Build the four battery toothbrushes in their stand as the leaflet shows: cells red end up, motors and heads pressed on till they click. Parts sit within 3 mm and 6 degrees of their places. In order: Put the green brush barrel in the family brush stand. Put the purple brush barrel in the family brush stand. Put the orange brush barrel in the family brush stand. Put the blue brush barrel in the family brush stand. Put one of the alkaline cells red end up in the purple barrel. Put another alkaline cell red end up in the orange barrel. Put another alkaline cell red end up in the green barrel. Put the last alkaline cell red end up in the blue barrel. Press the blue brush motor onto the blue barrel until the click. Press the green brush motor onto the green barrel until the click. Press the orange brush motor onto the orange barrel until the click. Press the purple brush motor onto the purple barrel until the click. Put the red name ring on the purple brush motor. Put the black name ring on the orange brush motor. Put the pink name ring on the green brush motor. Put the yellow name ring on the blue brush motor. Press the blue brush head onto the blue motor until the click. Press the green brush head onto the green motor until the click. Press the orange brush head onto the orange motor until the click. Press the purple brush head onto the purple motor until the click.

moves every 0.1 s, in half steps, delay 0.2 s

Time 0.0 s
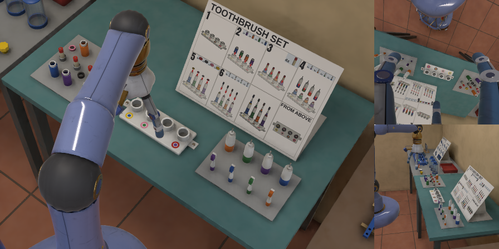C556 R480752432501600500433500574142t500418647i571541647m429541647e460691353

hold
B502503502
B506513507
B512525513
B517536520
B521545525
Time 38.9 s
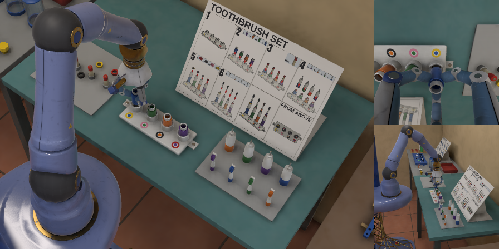C556 R475818492500600500460500592020t500481632i515508632m485508632e443701441

R500512500
R500512500
R500520498
R500526500t500508495i489492492m511494493
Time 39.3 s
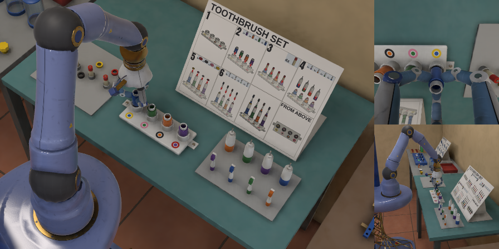C556 R476820492500600500460500592020t500481632i515508632m485508632e444702442

R500524500t500503499i496497498m504498498
R500516500t500499500i500501500m499500500
R500508500i501501500m499501500
Rt500498500i501501500m498501500
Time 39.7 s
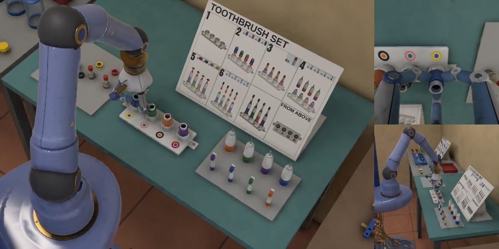C556 R476825492500600500460500592021t500481633i516509633m484509632e445704445

Rt500497500i502501500
Rt500494500i506503500m495503500
Rt500494500i507504500m494504500
Ri505503500
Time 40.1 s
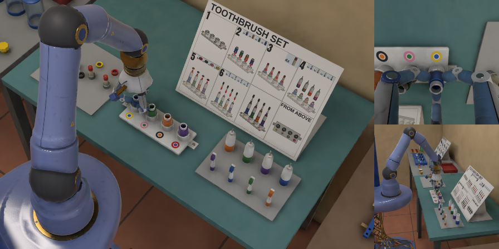C556 R476825492500600500460500592028t500477633i519510633m482510632e445704446

hold
R500498500
R500482500
R500464500
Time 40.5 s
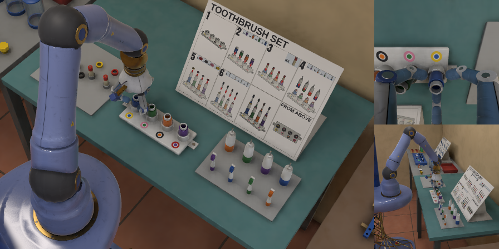C556 R475825492500600500460500592038t500473633i524513633m477513632e445704445

R498456502
R492458508t500504500i497499500m502499500
R470468524t500506500i495498500m504497500
R448478545i495497500
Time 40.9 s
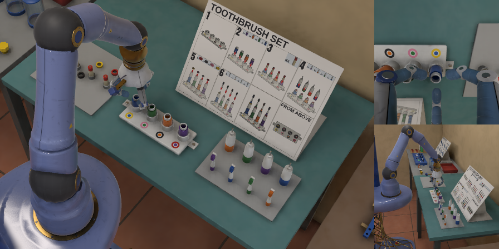C556 R475817493500600500460500592037t500473633i523513633m477513632e443701441

R431488563t500500499i498499499m501499500
R423496571t500504498i494496496m506497497
R427506567t500499500i499499500m501500500e466522536
R437514557t500503499i494496497m506497497
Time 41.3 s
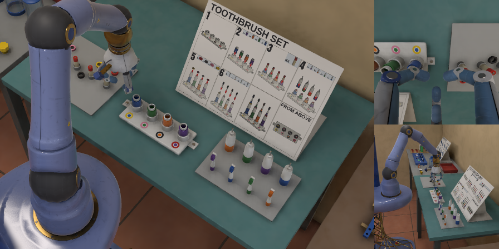C556 R462814505500600500460501592027t500478632i518510632m481511632e438703444

R458520534t500500502i502501502m499501502
R482520514t500500501
R494514504
hold
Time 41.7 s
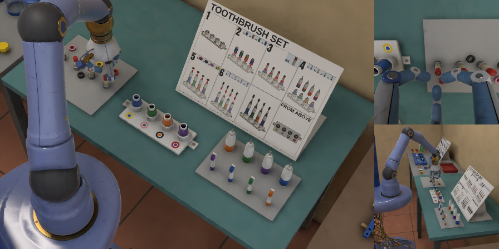C556 R452817513500600499460501592024t500479633i517509632m483510632e434707451

hold
hold
hold
R502510500
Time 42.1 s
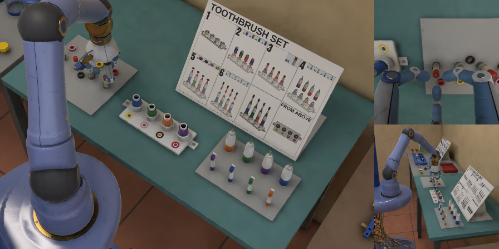C556 R452818513500600500460500592026t500479633i518510633m482511633e434707451

R502520498t500503500i497499500m503498500
R500524498t500505500i496498500m504497500
R500522500t500505500i496498500m505497500
R500514500t500504500i496497500m505497500
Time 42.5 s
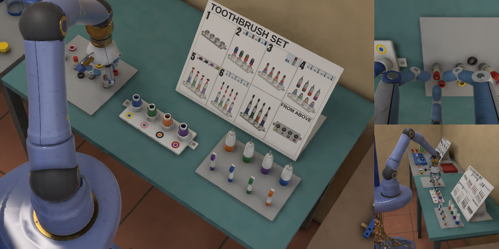C556 R452821513500600500460500592021t500481633i516509633m484509633e434708452

Rt500504500i496497500m505497500
Rt500504500i495497500m505497500
Rt500502500i499500500m503498500
R500500500t500502498i495498496m505497496
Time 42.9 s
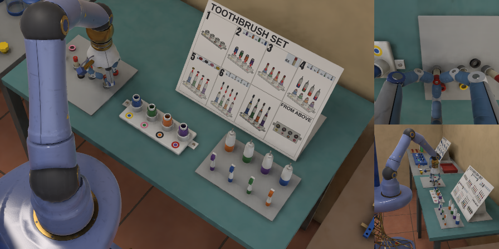C556 R452823513500600500460500592011t500486633i512507633m489506634e434709453

Rt500506495i491495492m509495491
Rt500508493i487493489m513493488
Ri488493491m512493490
Rt500507495m511494491
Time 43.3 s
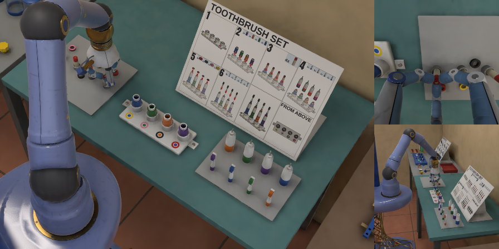C556 R452823513500600500460500592009t500487631i511506632m490506632e434709453

R500498500m511494492
R500490500
R500480500
R500470500
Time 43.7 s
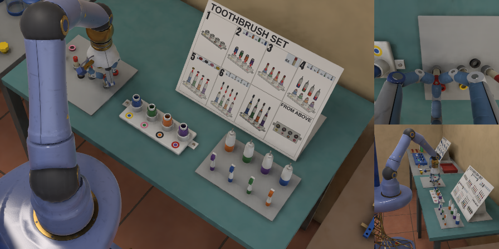C556 R452823513500600500460500592009t500487631i511506632m490506632e434709453

R500464500
R500474500
hold
hold
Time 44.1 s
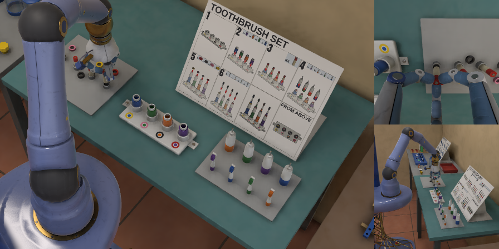C556 R452816513500600500460500592009t500487631i511506632m490506632e434706450

R500500500
R502496498
R506484496
R514470490
R534460474
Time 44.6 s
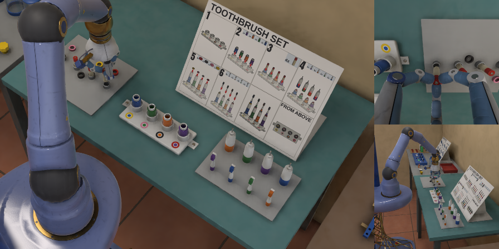C556 R452816513500600500460500592009t500487631i511506632m490506632e434706449

R556458455
R571460443
R577468439
R581476437
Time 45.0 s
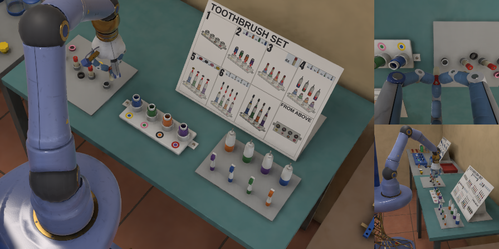C556 R461808506500600500460500592009t500487631i511506632m490506632e438701441

R581482437
R581486435
R581488433e516490478
R581492435
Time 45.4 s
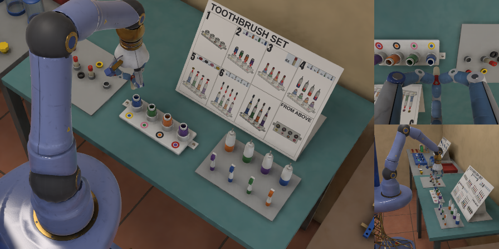C556 R478803493500600500460499592009t500487631i511506632m490506632e444697432

R581494437
R583498435
R581504437
R567512447
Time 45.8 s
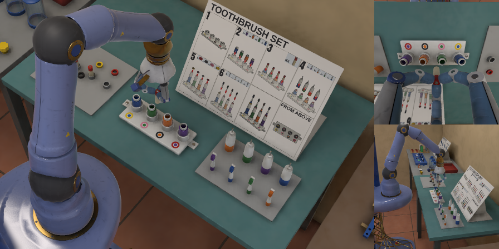C556 R496801478499600500460500592009t500487631i511506632m490506632e448696429

R552516459
R530522476
R512524490
R502514498
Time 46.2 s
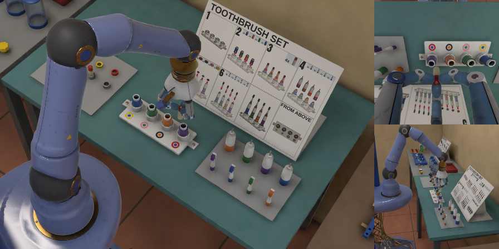C556 R509804468499600500460500592009t500487631i511506632m490506632e453698430

hold
R500500500
R500500500
hold
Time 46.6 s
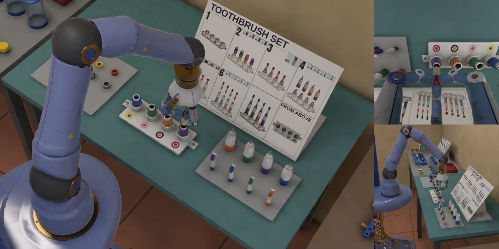C556 R510807467500600500460500592009t500487631i511506632m490506632e454698431

R500504498
R498510498
R498514500
R500514500
R500524500
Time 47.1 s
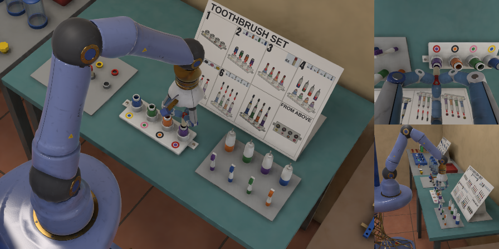C556 R510808467500600500460500592009t500487631i511506632m490506632e454699432

R500534500
R498538500
R500532500t500505497i492495495m509495494
R500524498t500502499i497498498m503498498
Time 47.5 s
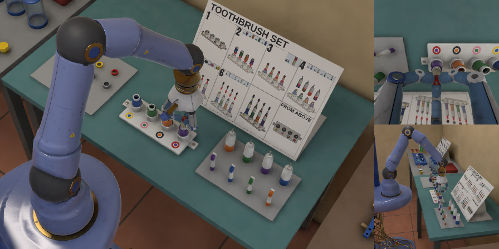C556 R510814467500600499460500592009t500487631i511506632m490506632e457701435

R500514498t500499500i501500500m499500500
Rt500499500i501501500m499501500
R500502500t500498500i501501500m498501500
Rt500498500i502501500m498501500
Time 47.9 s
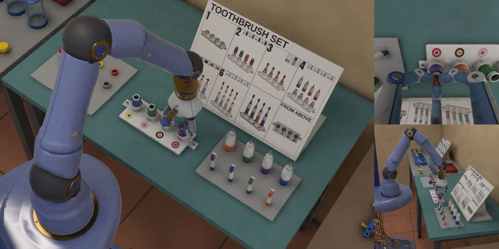C556 R509819467500600500460500592011t500486632i512506632m489506632e458702437

Rt500494500i505503500m493504500
Rt500494500i506504501m492505501
Rt500497500i506505501m493504501
Rt500499501i505504502m497502501
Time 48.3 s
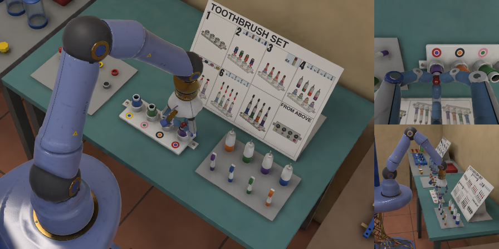C556 R510819467500600500460500592019t500481632i515508631m485508631e458702437

Ri501501501m500500501
R498494500m501500500
R498480500i498499500
R492470506i499499500
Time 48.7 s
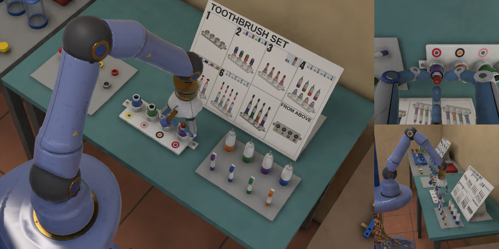C556 R509819467500600500460500592028t500479633i520512633m481511633e458702437

R480470516
R458476532e468492496
R435480553e460492500
R419486565e460494504
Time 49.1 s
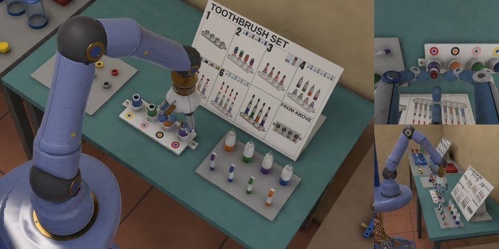C556 R506813470500600500460500592027t500479633i518511633m482511632e453699434

R415490567
R415494569
R413496569
R413500569
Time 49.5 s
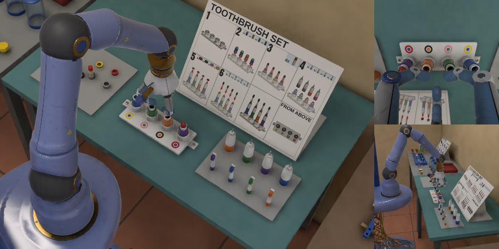C556 R489810483500600500460501592026t500479633i518511633m482511632e445699436

R413502567
R415502569
R415504569
R413508569
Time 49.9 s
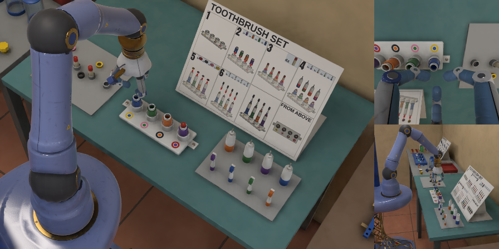C556 R470811498500600499460501592026t500479633i518511633m482511632e439701441

R413510569e460524538
R415514565
R421520561
R439524551
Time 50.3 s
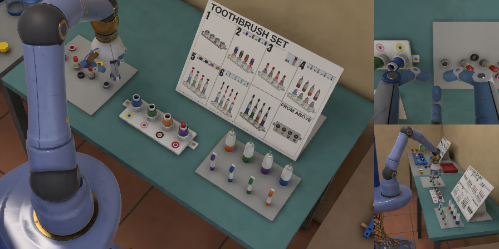C556 R452812513500600499460501592026t500479633i518511633m482511632e431706449

R460526532
R480520514
R494510504
hold
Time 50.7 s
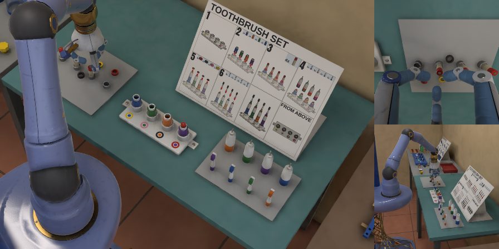C556 R440817522500600499460501592026t500479633i518511633m482511632e427711455

hold
hold
hold
R502510498
R502520498t500503500i498499500m502498500
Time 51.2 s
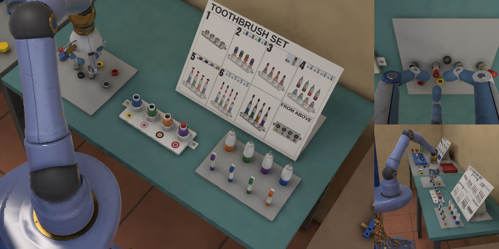C556 R440818522500600500460500592026t500479633i518511633m482511632e428711456

R500526498t500505500i496497500m504497500
R500524500i496497500
R500514500t500504500i496497500m504498500
Rt500504500i495498500m504498500
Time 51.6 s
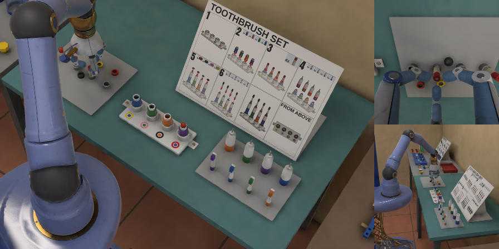C556 R440822522500600500460500592020t500483633i516509633m484509633e428713458

Rt500504500i495498500m504498500
Rt500504500i495498500m504498500
Rt500501499i498499498m502499498
Rt500504496i493496494m507496494
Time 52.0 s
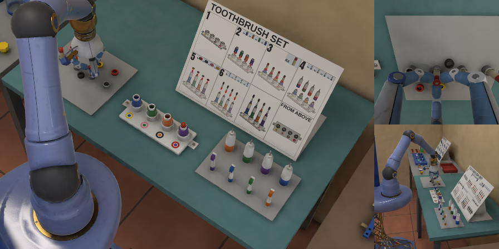C556 R440823522500600500460500592011t500487633i512507633m488507633e428713458

Rt500507494i489493490m511494491
Rt500508494i488493491m512493491
hold
R500498500m511494492
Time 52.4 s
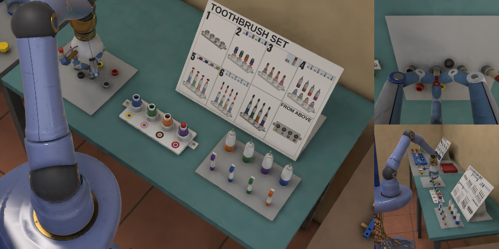C556 R440824522500600500460500592009t500488632i511506632m489506631e428713458

R500490500
R500480500
R500470500
R500464500
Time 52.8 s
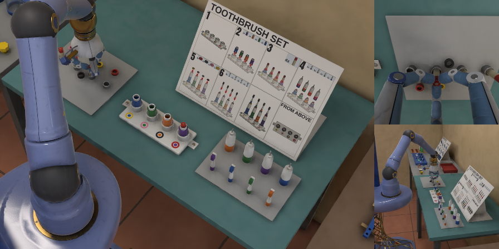C556 R440822522500600500460500592009t500488631i511506632m489506631e428712457

R500474500
hold
hold
hold
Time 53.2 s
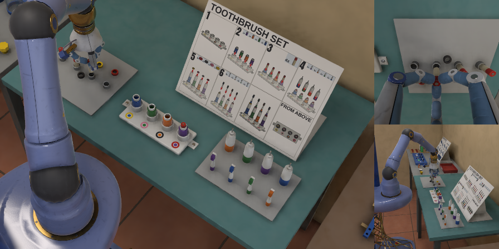C556 R440816522500600500460500592009t500488631i511506632m489506631e428710455

R506484496
R516468488
R536458470
R556458453
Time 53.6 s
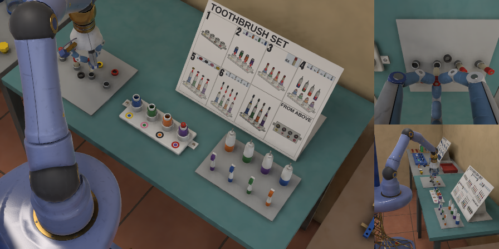C556 R441813521500600500460500592009t500488631i511506632m489506631e429709453

R571462441
R577470437
R581476435
R581480435e520480462
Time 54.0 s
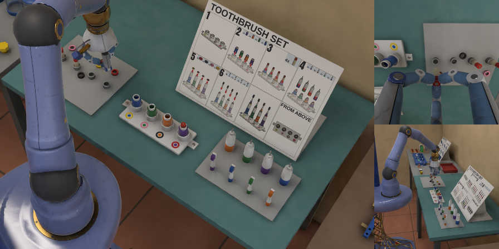C556 R455806509500600501460499592009t500488631i511506632m489506631e435702443

R583486433
R581490433
R583492433
R581494433
